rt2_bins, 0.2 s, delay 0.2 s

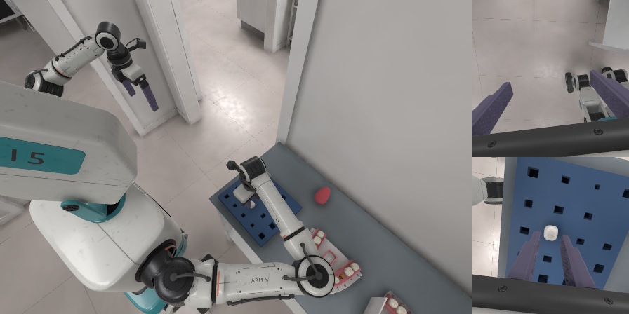R 383 -208 938, -1 0 -100, 99 -14 -1, 34. L 400 330 1145, 0 0 -100, 0 -100 0, 128. Base. Camera 131 -388 1786, 37 35 -86, 62 -78 -5

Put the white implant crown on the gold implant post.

0 128 128 124 129 127 128 188 128 128 128 128 128 128 0 128 128 128
